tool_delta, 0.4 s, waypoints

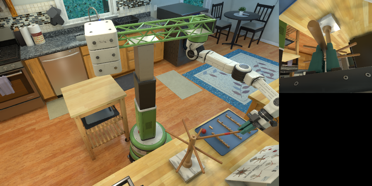R 522 759 576, -63 77 -8, 13 0 -99, 11. Base. Camera 1053, -3 63 78, 100 5 0

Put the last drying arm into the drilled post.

R493500507500500500489
